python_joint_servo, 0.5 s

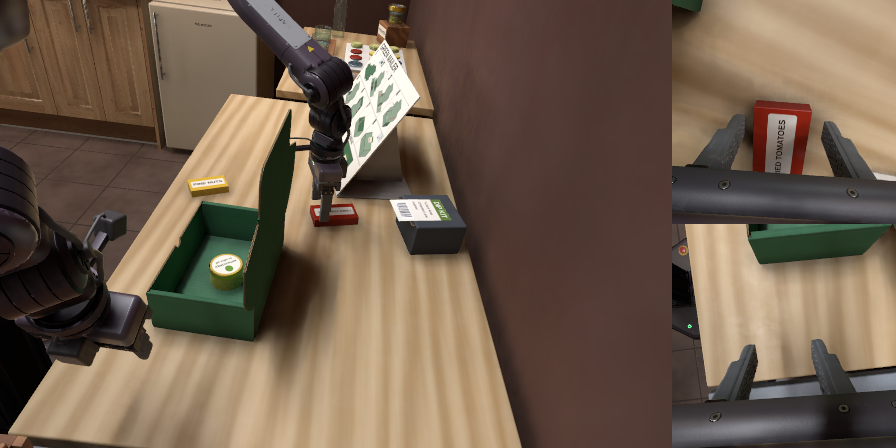R joints 83 70 -110 107 -54 8 34, 411 -260 133, -1 36 -93, 100 2 0, 51. L joints 78 18 -122 44 -56 16 -35, 595 236 38, -1 0 -100, -34 94 1, 72. Torso joints 861. Base. Camera 664 -585 608, -3 80 -60, 99 11 11
right.servo_j([1.456, 1.225, -1.915, 1.860, -0.937, 0.142, 0.586])
right.gripper.move(0.051)
left.servo_j([1.359, 0.313, -2.129, 0.773, -0.978, 0.272, -0.618])
left.gripper.move(0.072)
torso.move(0.861)
base.move(0.000, 0.000, 0.000)

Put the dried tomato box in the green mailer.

left.servo_j([1.305, 0.278, -2.140, 0.699, -0.940, 0.282, -0.631])
left.gripper.move(0.068)
